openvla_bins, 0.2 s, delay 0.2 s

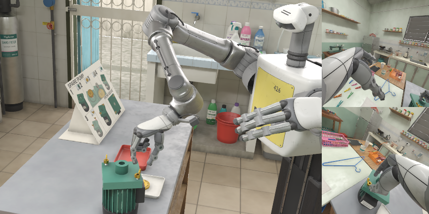R -55 163 1181, -22 95 21, -93 -14 -35, 17, tips 15 27 134, 16 74 135, 7 47 78, -10 44 71. L 199 40 808, -71 38 59, 66 10 74, 104, tips 9 10 133, 25 -112 135, 7 -113 135, -11 -113 131. Base. Camera 818, 6 -92 -38

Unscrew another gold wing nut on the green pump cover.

129 128 127 127 120 128 41 128 128 128 128 128 128 128 128 128 128 128 128 128 128 128 128 128 128 255 128 128 128 128 128 128 128 128 128 128 128 128 128 128 128
